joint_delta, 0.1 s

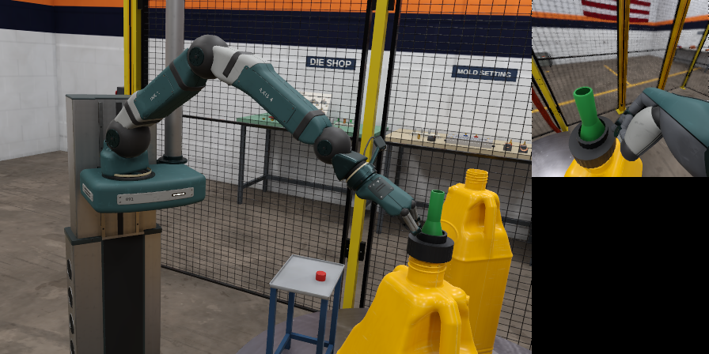R joints -26 44 78 6 54, 730 366 1140, 16 62 -77, 97 -25 0, 0, tips 21 44 80, 18 46 124, 6 43 74. Torso joints 744. Base. Camera 1325 -381 1458, -81 53 -24, 53 85 6

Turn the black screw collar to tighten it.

R499568386546501500t500500500i500503501m500500500 B500500500
